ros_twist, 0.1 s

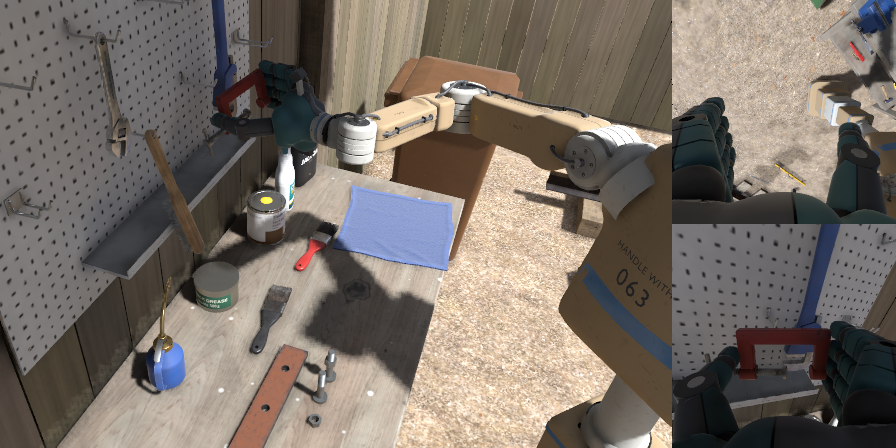R 502 -733 525, 46 -88 -7, -87 -47 16, 126, tips 0 -78 180, 43 74 184, 14 74 184, -14 74 184, -43 74 184. L 377 611 714, 0 0 -100, 0 -100 0, 156, tips 0 97 180, 43 -93 183, 14 -93 183, -14 -93 183, -43 -93 183. Camera 892 346 1110, -40 -68 -61, -89 45 8

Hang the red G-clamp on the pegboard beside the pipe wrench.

right_twist: {linear: {x: 0.014, y: -0.040, z: 0.068}, angular: {x: -0.04, y: -0.32, z: -0.12}}
right_gripper: {position: 0.112}
right_thumb: {thumb_x: 0.000, thumb_y: 0.000, thumb_z: 0.000}
right_index: {index_x: 0.000, index_y: 0.000, index_z: 0.000}
right_middle: {middle_x: 0.000, middle_y: 0.000, middle_z: 0.000}
right_ring: {ring_x: 0.000, ring_y: 0.000, ring_z: 0.000}
right_little: {little_x: 0.000, little_y: 0.000, little_z: 0.000}
left_twist: {linear: {x: 0.000, y: 0.000, z: 0.000}, angular: {x: 0.00, y: 0.00, z: 0.00}}
left_gripper: {position: 0.156}
left_thumb: {thumb_x: 0.000, thumb_y: 0.000, thumb_z: 0.000}
left_index: {index_x: 0.000, index_y: 0.000, index_z: 0.000}
left_middle: {middle_x: 0.000, middle_y: 0.000, middle_z: 0.000}
left_ring: {ring_x: 0.000, ring_y: 0.000, ring_z: 0.000}
left_little: {little_x: 0.000, little_y: 0.000, little_z: 0.000}
